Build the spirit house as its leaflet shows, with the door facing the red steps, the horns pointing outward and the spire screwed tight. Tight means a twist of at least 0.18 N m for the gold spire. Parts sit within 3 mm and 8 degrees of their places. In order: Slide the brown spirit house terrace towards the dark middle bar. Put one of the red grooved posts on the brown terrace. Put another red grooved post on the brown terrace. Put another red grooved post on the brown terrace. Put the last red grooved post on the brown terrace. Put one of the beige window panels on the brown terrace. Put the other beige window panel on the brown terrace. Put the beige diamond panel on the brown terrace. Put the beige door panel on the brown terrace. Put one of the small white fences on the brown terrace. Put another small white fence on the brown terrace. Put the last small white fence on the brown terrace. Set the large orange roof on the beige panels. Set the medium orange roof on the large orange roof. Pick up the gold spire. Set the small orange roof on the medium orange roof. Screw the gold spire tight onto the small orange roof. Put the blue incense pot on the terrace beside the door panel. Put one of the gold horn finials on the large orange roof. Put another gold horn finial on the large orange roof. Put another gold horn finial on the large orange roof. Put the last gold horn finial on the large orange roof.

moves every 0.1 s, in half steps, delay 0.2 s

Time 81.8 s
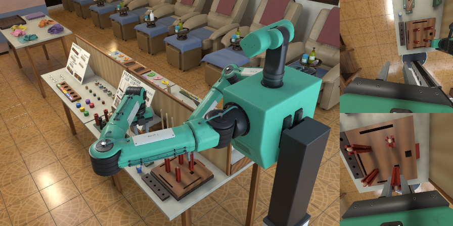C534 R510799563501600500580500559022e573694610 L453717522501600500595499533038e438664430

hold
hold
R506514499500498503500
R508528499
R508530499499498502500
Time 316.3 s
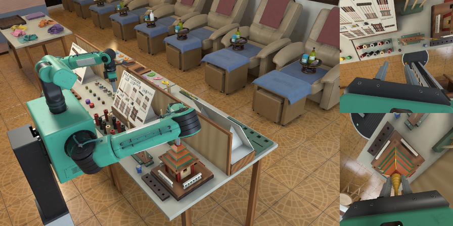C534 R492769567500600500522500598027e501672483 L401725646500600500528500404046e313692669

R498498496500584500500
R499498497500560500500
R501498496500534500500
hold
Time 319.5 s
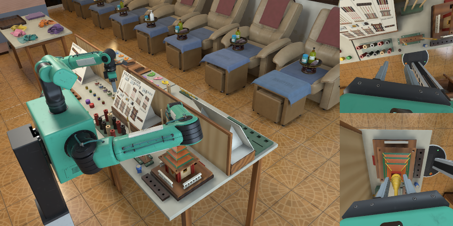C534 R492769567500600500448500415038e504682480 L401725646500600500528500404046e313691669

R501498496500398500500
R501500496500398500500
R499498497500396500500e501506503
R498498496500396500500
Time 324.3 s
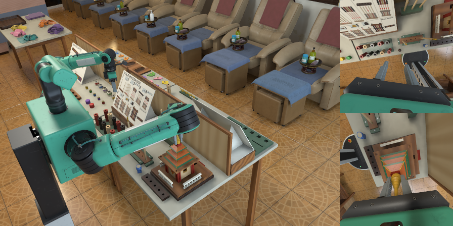C534 R492769566500600500583500555025e501670484 L401725646500600500528500404046e313692669

hold
hold
hold
R499500497500488500500
R499500497500468500500e501504503
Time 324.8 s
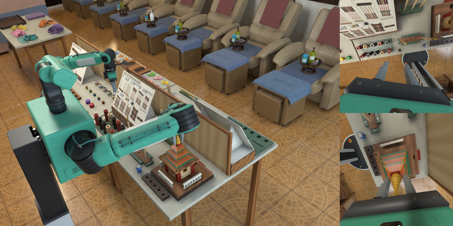C534 R492769566500600500583500555038e501670484 L401725646500600500528500404046e313692669

R499498497500440500500
R499498497500416500500
R499500497500404500500
R499498497500400500500
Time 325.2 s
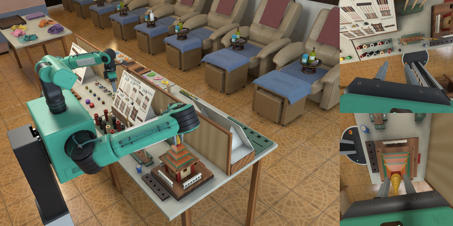C534 R492769567500600500555501584038e501671484 L401725646500600500528500404046e313692669

R499498497500398500500e504514498
R498498499502398501500
R498498499503398499500
R499500497501398498500
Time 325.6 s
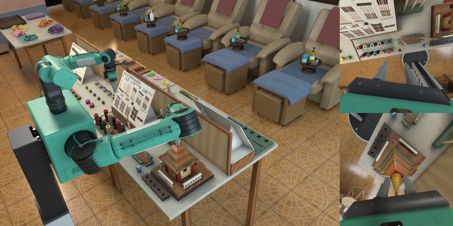C534 R492769567499600500492500600038e502675482 L401725646500600500528500404046e313692669

R499500497500398500500e503512499
R498498499500400500500
R498498499500400500500
R497498498500398500500
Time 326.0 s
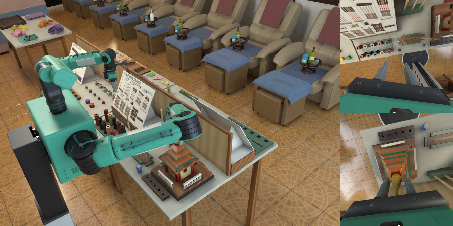C534 R492769567499600500426500568038e503677482 L401725646500600500528500404046e313692669

R498498496500398500500e502510501
R498500496500398500500
R498498496500398500500
R498498496500400500500
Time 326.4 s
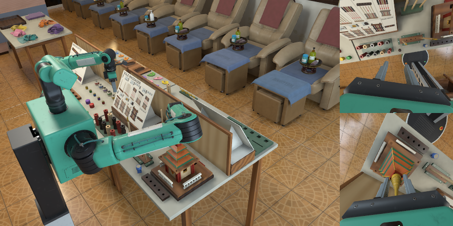C534 R492769567500600500400500499038e503679481 L401725646500600500528500404046e313692669

R498498496502400501500e501508498
R498500496502398501500
R498498496500398500500
R498498496500400500500
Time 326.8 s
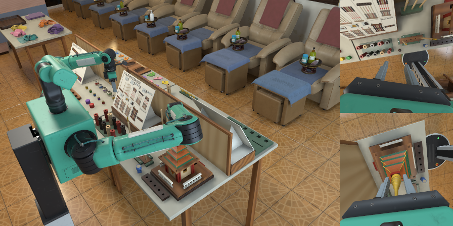C534 R492769567499600500434500425038e504681480 L401725646500600500528500404046e313692669

R501498496500398500500e502510501
R501500496500398500500
R498498496501398498500
R498498496500400500500e501508498
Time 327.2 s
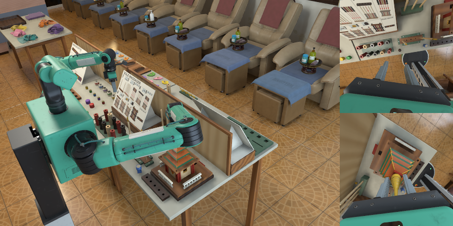C534 R492769567499600500493500400038e504683479 L401725646500600500528500404046e313691669

R501498496500416500500
R501500496500438500477
R498500496500464500500
R499498497500486500500
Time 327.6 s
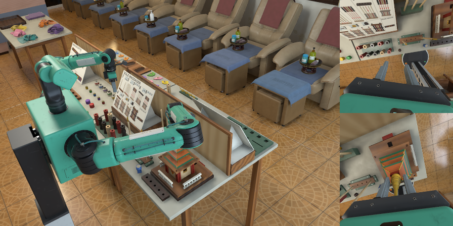C534 R492769566500600500556500417037e505685478 L401725646500600500528500404046e313692669

hold
hold
R499498497500514500500
R499498497500534500500e498492506
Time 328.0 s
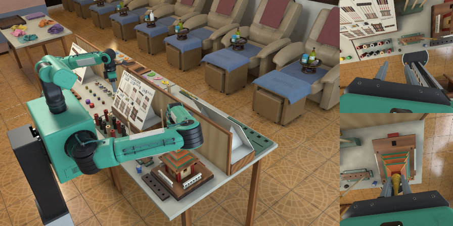C534 R492769566499600500565500424025e505685478 L401725646500600500528500404046e313692669

R499498497500560500500
R499498497500584500500
R498498499500598500500
R498498499500602500500e498492506
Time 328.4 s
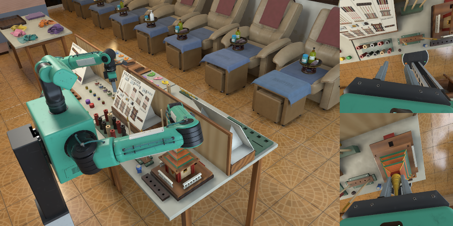C534 R492769567499600500529500404025e504684479 L401725646500600500528500404046e313692669

R498498499500604500500
R499498497500602500500
R499498497500572500500
R499498497500532500500
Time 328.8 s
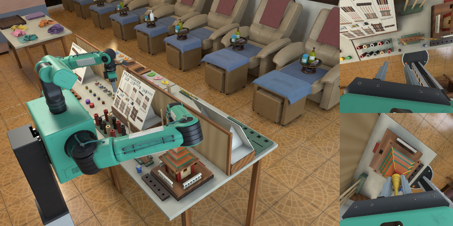C534 R492769567499600500455500411025e504682480 L401725646500600500528500404046e313692669

hold
hold
hold
R499498497500542500500
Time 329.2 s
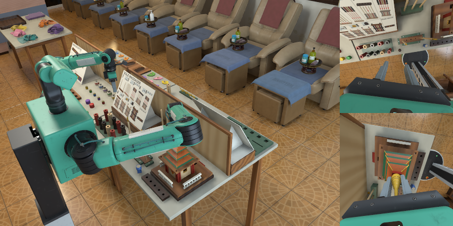C534 R492769567499600500443500418025e504682480 L401725646500600500528500404046e313692669

R499498497500584500500e498490506
R499498497500602500500
R499498497500602500500
R501498496500602500500
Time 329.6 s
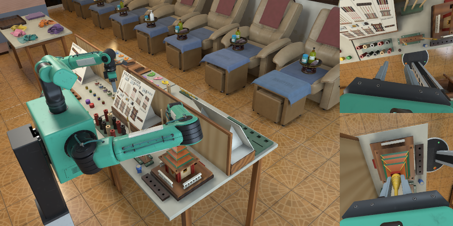C534 R492770567500600500407500463025e504681481 L401725646500600500528500404046e313691669

R501498496500604500500e497490508
R501498496500604500500
R499498497500604500500
R499498497500602500500e497490508
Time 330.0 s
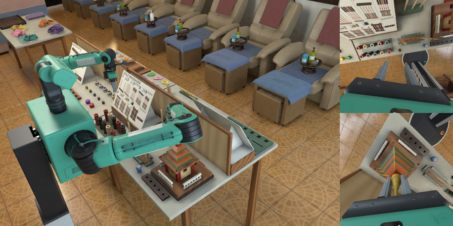C534 R492770567500600500407500537025e503679481 L401725646500600500528500404046e313691669

R501498496500598500500
R501498496500580500500
R501498496500558500500
R501498496500542500500
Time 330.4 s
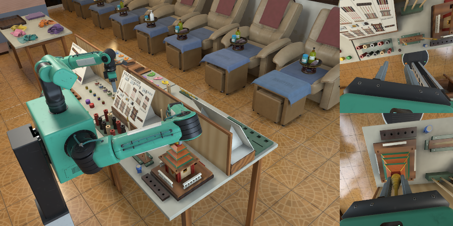C534 R492770567500600500448500585025e503677482 L401725646500600500528500404046e313691669

R499498497500534500500
R498498496500530500500e497494508
R498498496500530500500
R498498496500530500500
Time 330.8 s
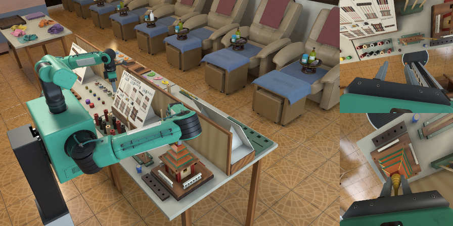C534 R492770567500600500471500596025e503676482 L401725646500600500528500404046e313692669

R499498497500528500500
R501498496500528500500
R501498496500530500500
R499498494500530500500
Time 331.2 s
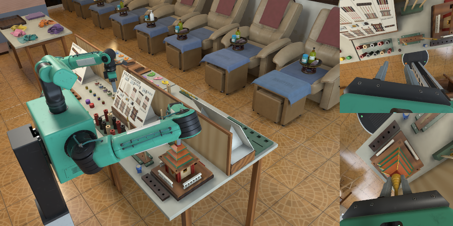C534 R492770567500600500493500600025e502675482 L401725646500600500528500404046e313692669

R498498496500530500500
R498498496500530500500
R499498497500530500500
R499498497500528500500
